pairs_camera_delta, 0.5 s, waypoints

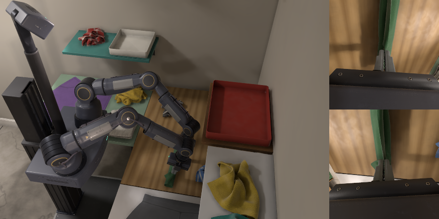R 50 322 1592, -24 66 72, 95 33 2, 2. L 80 236 1679, -24 65 72, -94 -33 -2, 2. Base. Camera 2154, -2 -71 -70

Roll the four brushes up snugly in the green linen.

R: position x=+14 y=+18 z=+12 rotation rx=+1.8 ry=-4.8 rz=+4.9 grip=+1 | L: position x=+14 y=+17 z=+14 rotation rx=+1.5 ry=-5.2 rz=+5.1 grip=+1 | base forward=+0 left=+0 turn_left=+0.0
